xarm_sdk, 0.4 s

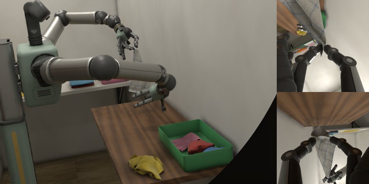R 554 -189 142, 0 85 -53, -100 1 0, 30, tips 0 -25 145, 23 103 129, 0 23 147, -23 103 129. L 546 50 369, 20 -83 -53, 86 -11 50, 0, tips 0 11 146, 23 -78 145, 0 -5 149, -23 -78 145. Base. Camera -3 -1859 686, 27 92 -27, 95 -30 -9
right.set_servo_cartesian([554.1, -189.1, 142.4, 179.9, 57.8, -90.4])
right.set_gripper_position(202)
right.move_thumb(0.0, -24.6, 144.9)
right.move_index(23.0, 102.6, 128.9)
right.move_middle(0.0, 23.1, 146.5)
right.move_ring(-23.0, 102.6, 128.8)
left.set_servo_cartesian([546.0, 49.8, 369.2, 136.5, 43.4, 49.5])
left.set_gripper_position(0)
left.move_thumb(0.0, 10.5, 146.0)
left.move_index(23.0, -77.6, 145.3)
left.move_middle(0.0, -5.2, 148.6)
left.move_ring(-23.0, -77.9, 144.8)
base.move(0.0, 0.0, 0.0)

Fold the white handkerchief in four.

right.set_servo_cartesian([554.2, -189.2, 142.4, 179.8, 57.8, -90.4])
right.set_gripper_position(206)
right.move_thumb(0.0, -25.1, 144.9)
right.move_index(23.0, 102.0, 129.6)
right.move_middle(0.0, 23.3, 146.5)
right.move_ring(-23.0, 102.7, 128.7)
left.set_servo_cartesian([545.8, 50.0, 369.3, 136.5, 43.4, 49.5])
left.set_gripper_position(1)
left.move_thumb(0.0, -0.3, 141.5)
left.move_index(23.0, -78.2, 145.0)
left.move_middle(0.0, 12.6, 140.1)
left.move_ring(-23.0, -78.3, 144.8)
base.move(0.1, 0.1, 0.0)
